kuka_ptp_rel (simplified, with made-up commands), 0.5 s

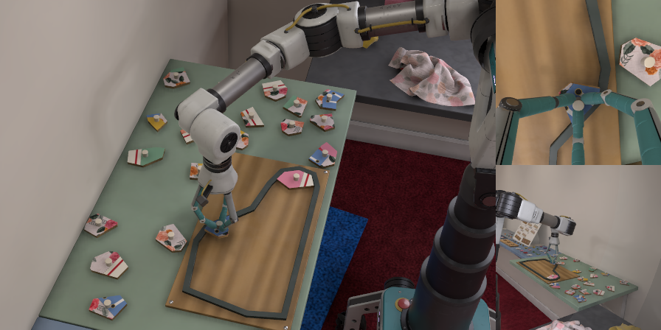R joints 74 7 -86 60 -106 83 -82, 580 84 47, 0 0 -100, 71 -70 0, 10, tips 0 -11 199, 9 5 199, -11 6 199. Torso joints 412. Base. Camera 378 1156 1420, 9 -67 -73, -99 -13 1

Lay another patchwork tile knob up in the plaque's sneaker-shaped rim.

PTP_REL {A1 -1.04, A2 -0.13, A3 -0.50, A4 -0.82, A5 -0.45, A6 -1.25, A7 -0.96}
GRIP(0.0)
